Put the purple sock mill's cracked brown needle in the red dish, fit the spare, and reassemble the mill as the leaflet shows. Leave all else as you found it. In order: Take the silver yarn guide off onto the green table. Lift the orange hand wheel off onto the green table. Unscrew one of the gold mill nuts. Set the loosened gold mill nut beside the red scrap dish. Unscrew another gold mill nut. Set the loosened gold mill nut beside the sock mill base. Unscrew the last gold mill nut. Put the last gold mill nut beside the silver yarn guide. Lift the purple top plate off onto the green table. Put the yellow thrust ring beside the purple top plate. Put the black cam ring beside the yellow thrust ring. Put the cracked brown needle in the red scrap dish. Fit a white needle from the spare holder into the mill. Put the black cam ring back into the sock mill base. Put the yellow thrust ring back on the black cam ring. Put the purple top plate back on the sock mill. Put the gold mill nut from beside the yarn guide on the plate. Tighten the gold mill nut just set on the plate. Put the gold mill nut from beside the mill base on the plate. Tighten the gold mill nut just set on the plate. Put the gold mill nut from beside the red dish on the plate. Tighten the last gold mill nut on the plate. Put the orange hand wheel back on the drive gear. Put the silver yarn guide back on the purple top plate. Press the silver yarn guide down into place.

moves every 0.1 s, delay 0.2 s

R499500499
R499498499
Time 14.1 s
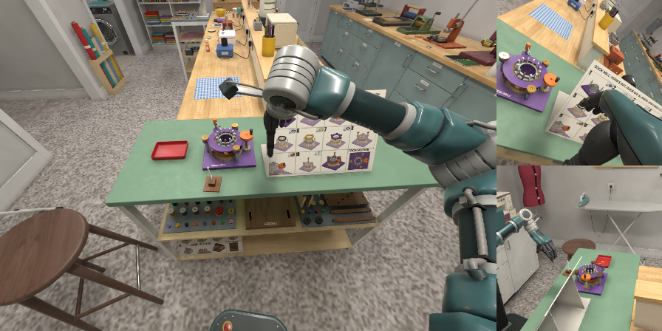C548 R518581347500600500513500599096t515488623i521606624m504606625r487607622l472604602e592553296 E507548

R499493499e500495500
R498486499e500486500
R498480499e500480500
R498476499e500475500
R499470499e500473500
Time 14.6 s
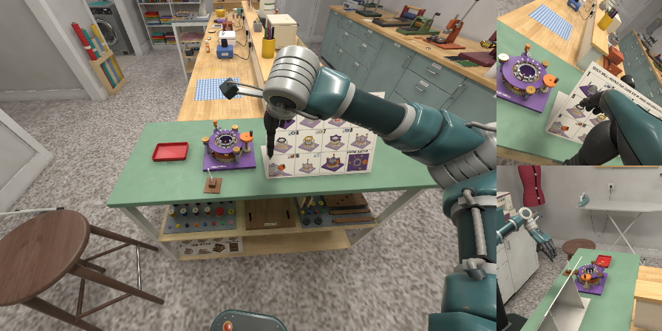C548 R518581347500600500513500599096t515488623i521606624m504606625r487607622l472604602e592554296 E507548

R499468499e500472500
R499469499e500473500
R499474499e500475500
R498475499e501476500
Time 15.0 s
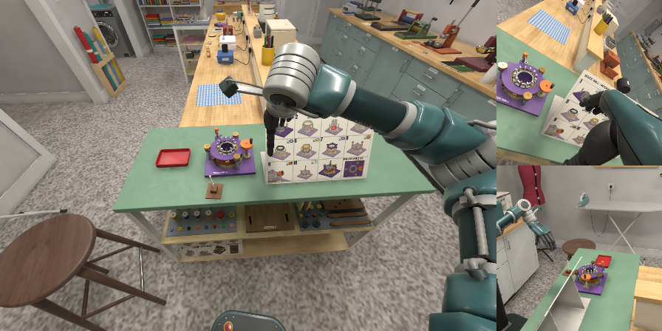C548 R518580347500600500513500599096t515488623i521606624m504606625r487607622l472604602e592551296 E507548

R498476498e501477500
R499475498e501476500
R499476499e500476500
R499475499e500475500
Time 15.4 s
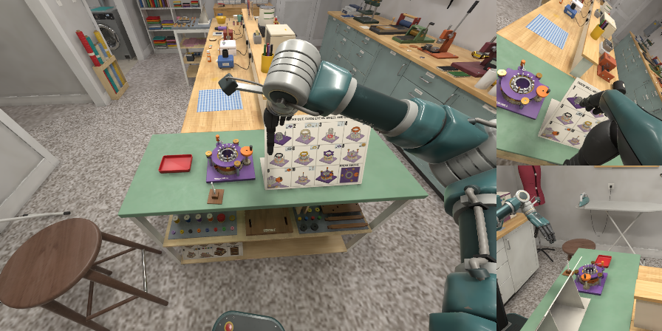C548 R518579347500600500513500599096t515488623i521606624m504606625r487607622l472604602e592552296 E507548

R498475499e500476500
R498476499e501477500
R499479499e502478499
R499485499e502483499
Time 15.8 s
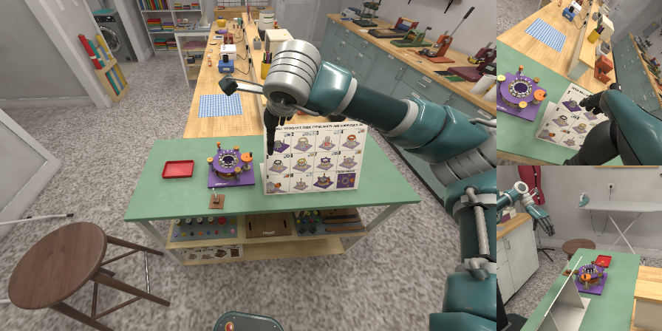C548 R518579347500600500513500599096t515488623i521606624m504606625r487607622l472604602e592552296 E507548

R499492499
hold
hold
hold
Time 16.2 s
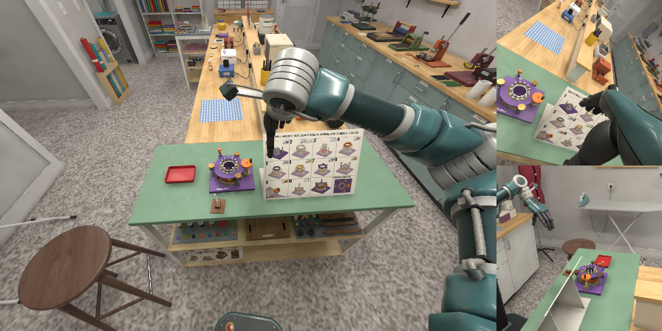C548 R518582347500600500513500599096t515488623i521606624m504606625r487607622l472604602e592554296 E507548

R498498498
hold
E497500
E480502
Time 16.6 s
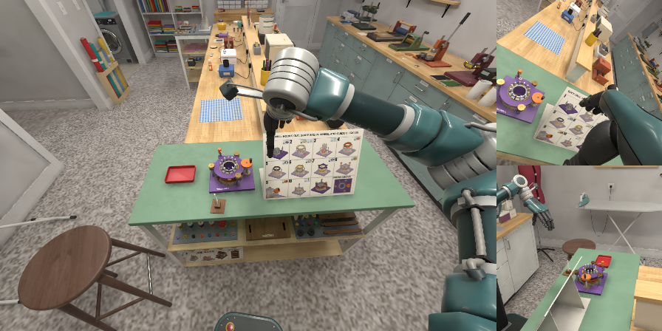C548 R518582347500600500513500599096t515488623i521606624m504606625r487607622l472604602e592554296 E507548

E455505
E434507
E432507
E451505
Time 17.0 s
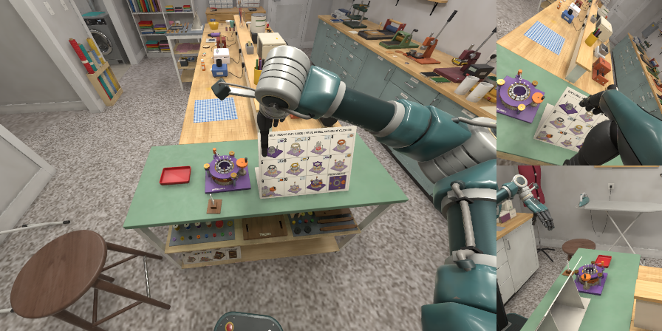C548 R511581348500600500507500600096t515488623i521606624m504606625r487607622l472604602e588554301 E504549

hold
hold
hold
hold
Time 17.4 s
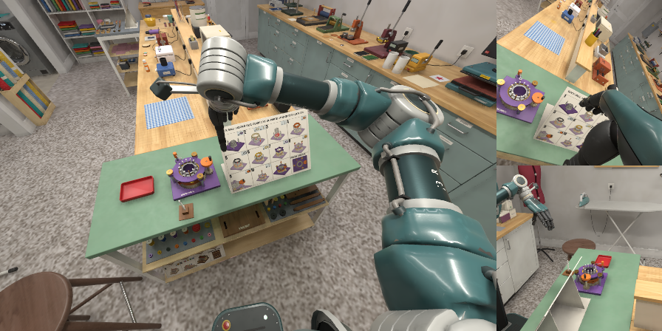C550 R484581347500600500484500599096t515488623i521606624m504606625r487607622l472604602e569553319 E491550

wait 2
B501501501
B504507504
B510517509
B518530516
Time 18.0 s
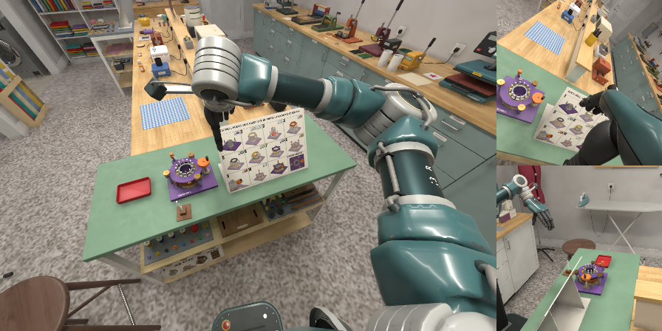C550 R483581347500600500483500598096t515488623i521606624m504606625r487607622l472604602e567553321 E490550

B525541522
B529550527
B532556530
B533558532
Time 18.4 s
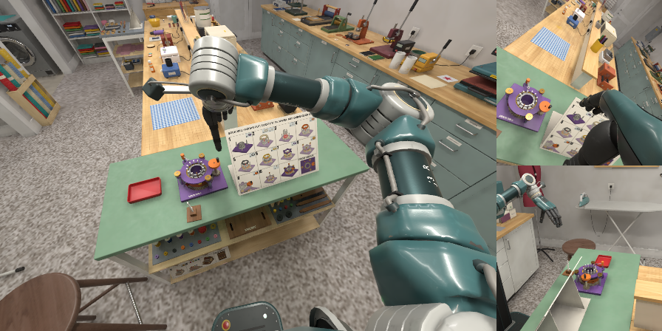C550 R481581347500600500482500598096t515488623i521606624m504606625r487607622l472604602e565553321 E490550

B533558532
B531555530
B529549526
B524540522
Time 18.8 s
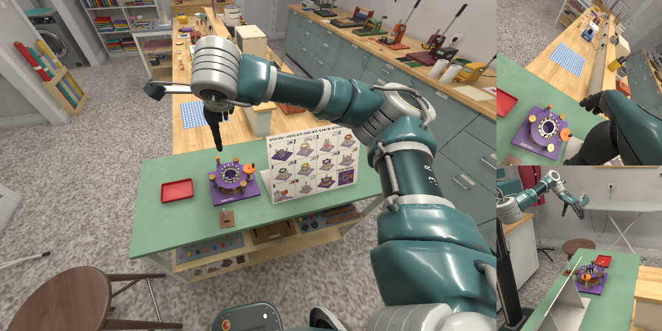C550 R483581346500600499483500598096t515488623i521606624m504606625r487607622l472604602e568553320 E490550

B518530517
B511519511
hold
hold
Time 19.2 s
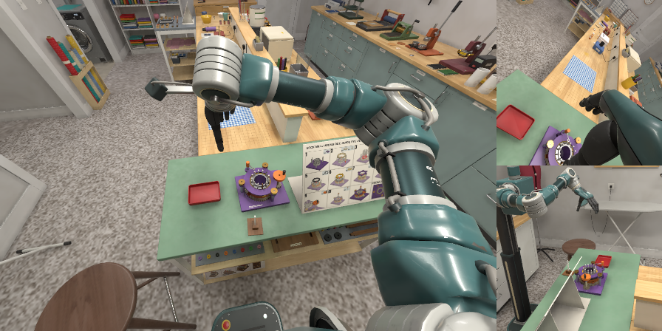C550 R483581346500600499483501598096t515488623i521606624m504606625r487607622l472604602e569553320 E490550

hold
R501500500
hold
hold
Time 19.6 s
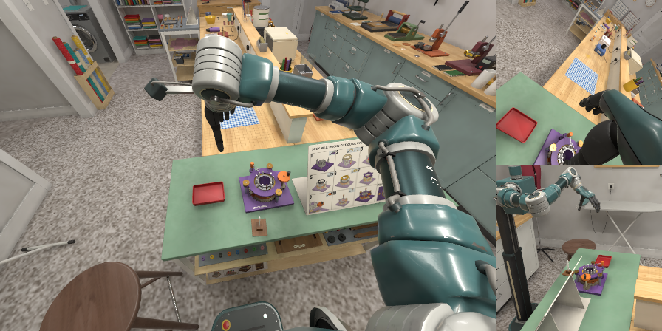C550 R483581346500600500483500598096t515488623i521606624m504606625r487607622l472604602e568553320 E490550

hold
hold
hold
hold
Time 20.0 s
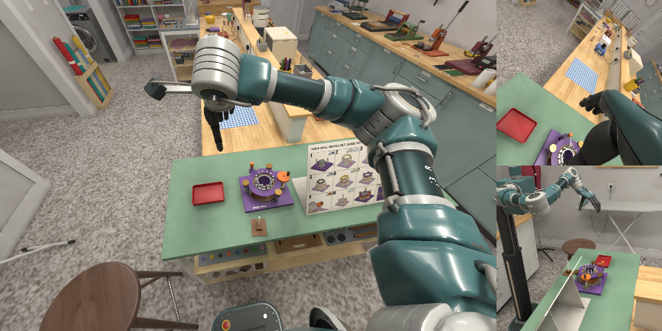C550 R483581347500600499483500598096t515488623i521606624m504606625r487607622l472604602e569553320 E490550

Ri499500500m500490500r500497501
R498500499i497500500m500466493r500476499l501488505
Ri495500500m501445471r501442481l505457504
Ri495500500m502451457r502440455l507437480
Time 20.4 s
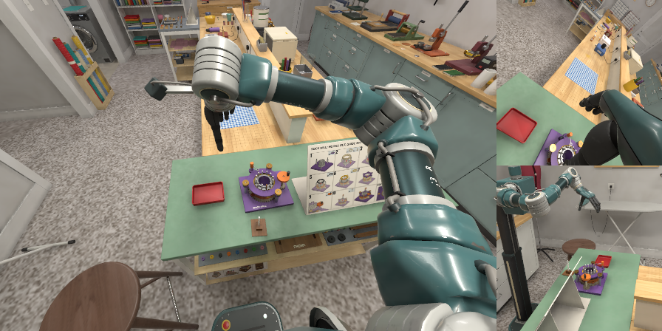C550 R483581347500600500483500598096t515488623i521606624m504604625r487606622l472604602e568553320 E490550

Rm502473462r502462451l505450456
Rm501492480l503478458
Rm501497492r501499489
Rm500500494r501500497
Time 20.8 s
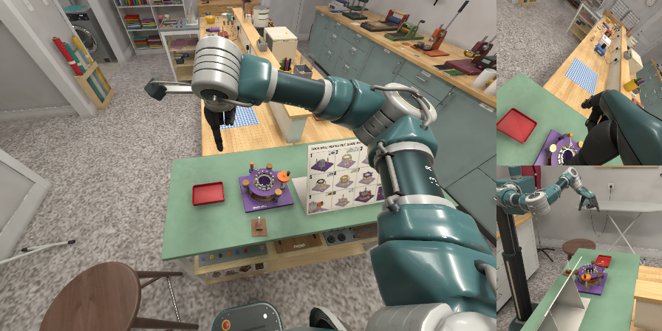C550 R483581347500600500483500598072t515488623i515605624m506545585r489541582l478540585e568553320 E490550

Rr501500498l501500498
R498500498r500500498l500500498
R497501496498500502500r500500498l500500498
R494503494496500504500r500500498
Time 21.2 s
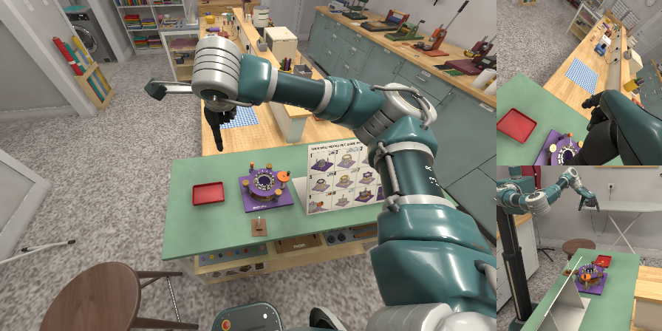C550 R483581347500600500483500598072t515488623i515605624m506544575r490540570l479538563e568553320 E490550

R492506491493501508500r500500498l500500499e504506499
R488508487490501511500e505506499
R486508483486502514500l500501499e507508498
R483508480483503516500r500501499e507513497
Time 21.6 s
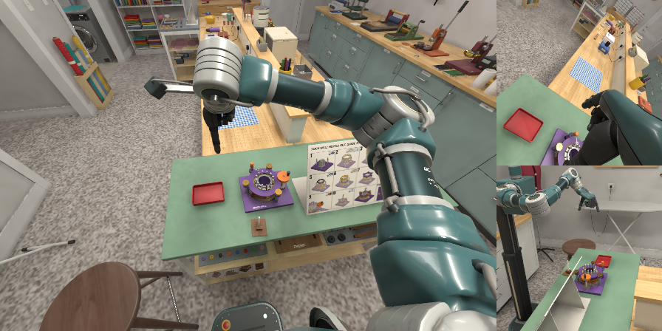C550 R480583344492599493483506598072t515488623i515605624m506544574r490539567l479538561e569556320 E490550

R481505478480504519500e507516497
R478503474476506522500e509515496
R478500472472508524500e513518494
R478490472468510526500e513517493
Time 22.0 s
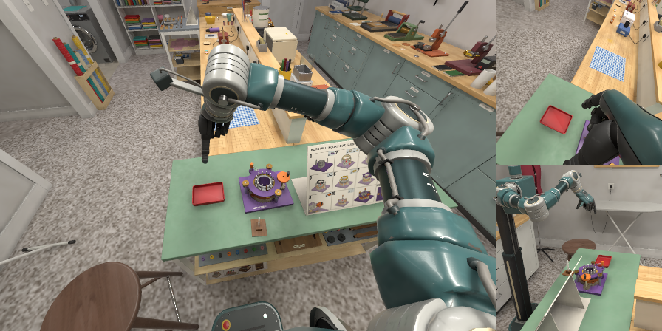C550 R473586337472592473484523596072t515488623i515605624m506544574r490540566l479539560e571559319 E490550

R478484473464512527500e514520492
R479477477460514528500e515522491
R481467483456516529500e514522490
R484460491451517530500e514523489
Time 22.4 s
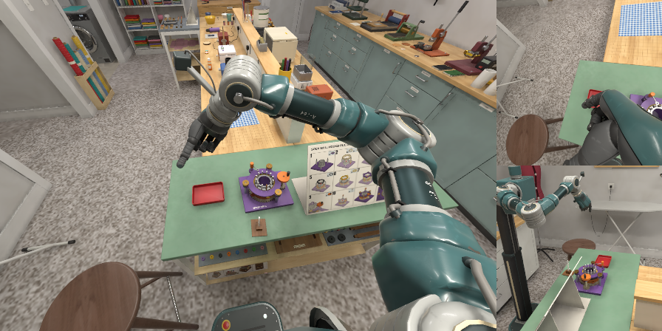C550 R463581325439558446482556581072t515488623i515605624m506544574r490540566l479539560e576566317 E490550

R487455500449518531500e512523489
R489453510449518530500e508523490
R491454518451516530500e503522492
R493458526453516529500e498522494
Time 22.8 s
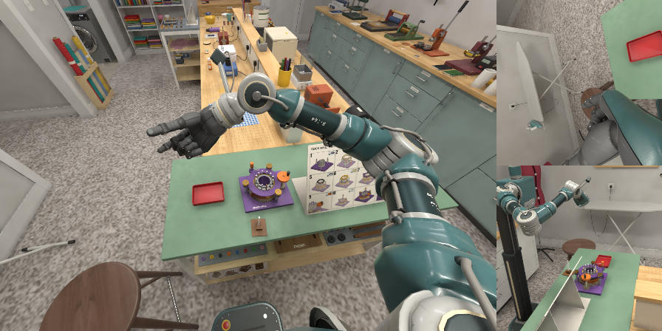C550 R456563322415490448466585539072t515488623i515605624m506544574r490540566l479539560e580574313 E490550

R496465534454516528500e495522495
R501473540454516527500e493523495
R506483546453516526500e492522495
R511496550452516525500e492522495
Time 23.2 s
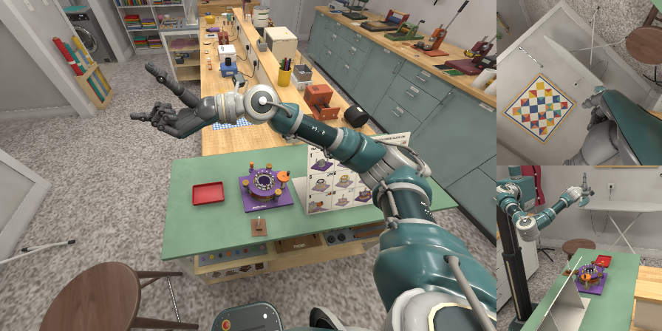C550 R454544334424436493436576494072t515488623i515605624m506544574r490540566l479539560e580581311 E490550

R515509553452517524500e491523494
R519522553452518523500e491522494
R520532550453519521500
R521539545456520520500
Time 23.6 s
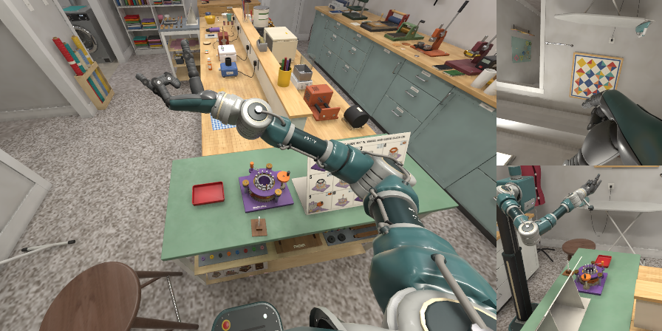C550 R460542357455429554411537473072t515488623i515605624m506544574r490540566l479539560e577589309 E490550

R522543539459520518500e487515497
R522546533463521517500e487512498
R522546526466522515500e487509500
R522548518468522513500e486509500
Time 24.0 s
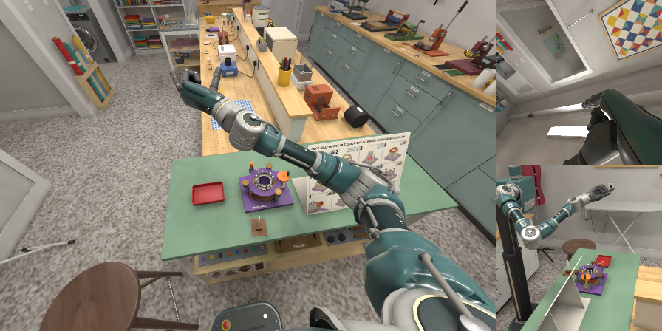C550 R470558378490469595401497489072t515488623i515605624m506544574r490540566l479539560e573596307 E490550

R521547511470521512500e487508500
R520546505472521511500e487507500
R518544498474521509500e487507500
R517542493476520508500e488506500
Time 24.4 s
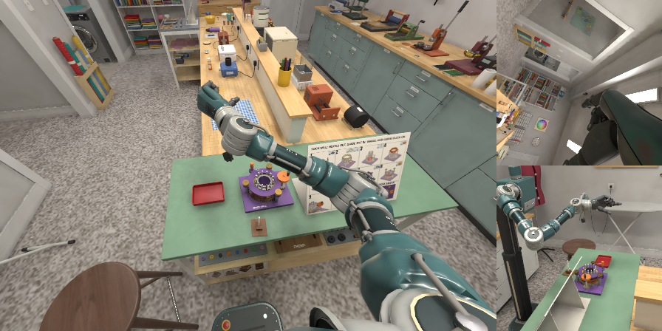C550 R482582386524520595406479528072t515488623i515605624m506544574r490540566l479539560e567601307 E490550

R516538490479518506500e489506500
R515534488481517505500e490505500
R512530486483516504500e490504500
R510526484485514503500e491503500
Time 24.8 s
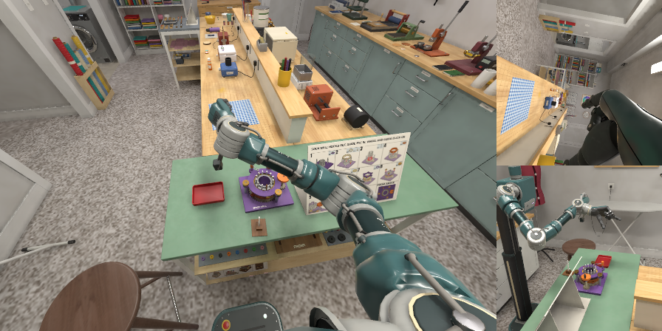C550 R491600383543551575420483558072t515488623i515605624m506544574r490540566l479539560e563603307 E490550

R509522484487512502500e493503499
R507518486489511501500e493503500
R505514488491509501500e494502500
R504510490493507501500e496502500
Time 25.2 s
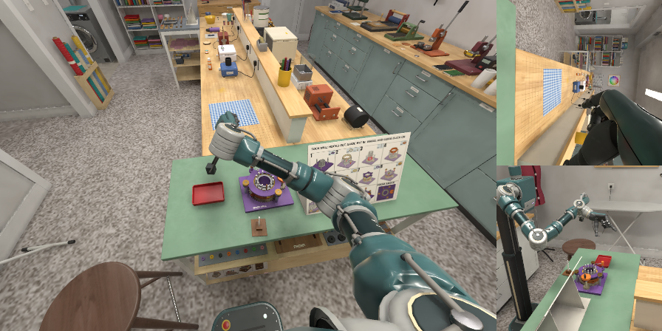C550 R495610377552565556432492573072t515488623i515605624m506544574r490540566l479539560e561604307 E490550

R503506492495505500500
R501503495
hold
hold
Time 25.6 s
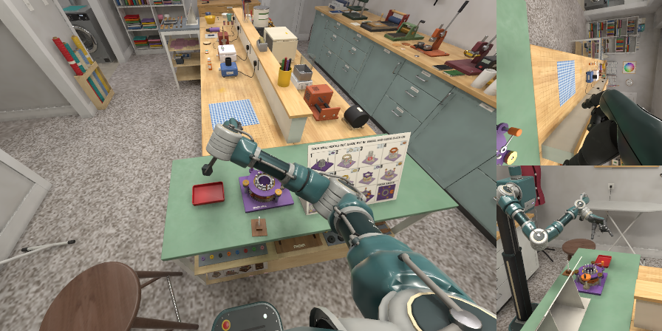C550 R497615373556571543440500580072t515488623i515605624m506544574r490540566l479539560e559605306 E490550

hold
hold
R499499498
R498498498
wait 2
R499500498
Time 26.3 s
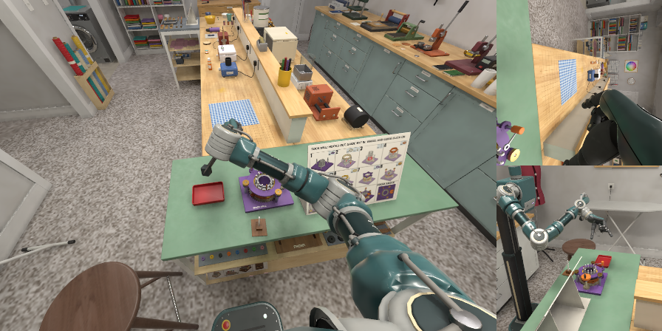C550 R497615373557571542440500580072t515488623i515605624m506544574r490540566l479539560e559605307 E490550

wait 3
R499497498t500504501i500491502
R498496497t500509502i500485502
R496506496t500511501i500484501
R494521495t500513500i500488500
R494540494t500510500i500489500
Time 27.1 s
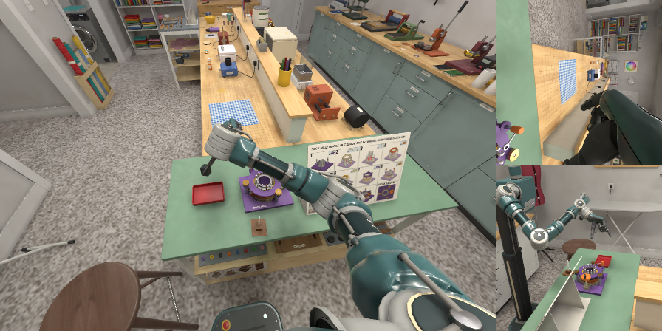C550 R497614372557571542440500580063t515492624i515597625m506544574r490540566l479539560e558605307 E490550

R495552495500500501500t500511500i500488500
R498559497t500512500i500488500e504517484
R501556500t500511500i500488500
R505543503t500510500i500495500
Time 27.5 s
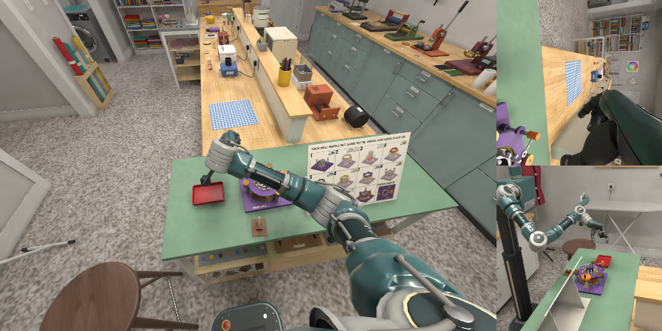C550 R495628371557571542440500580041t515506625i515581626m506544574r490540566l479539560e558611302 E490550

R506529503t500509500i500494500
R504514502t500509500
Rt501511498i502484497m500500499r500500499l500500499
Rt500501500i500499500m500500501r499500500
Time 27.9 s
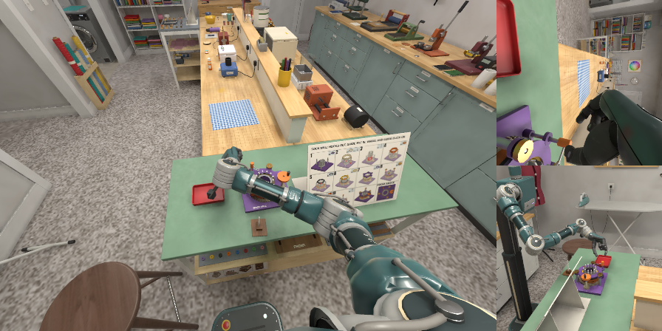C550 R497647372557571542440500580023t515519625i515571626m506544574r490540566l479539560e560615298 E490550

Rt500504499i500497499m500500501
Rt499499501i498507501m500500501
R502503501i499504500l500500501
R508509503r501500500
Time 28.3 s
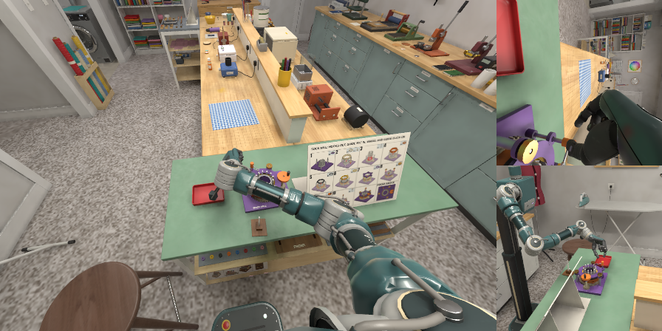C550 R497648372556571542440500580013t516526624i516564625m506544575r490540566l478539559e560616297 E490550

R513514505
R514515506l501500500
R513515507
R510513507
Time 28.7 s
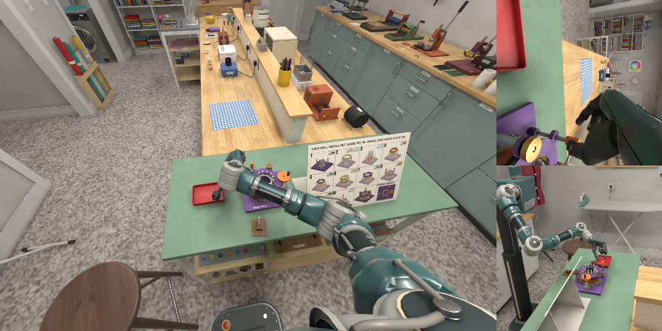C550 R500651374556571542440500580014t515526625i515568625m506544575r490540566l478539560e562616296 E490550

R509512506
R509511506
R507509504
hold
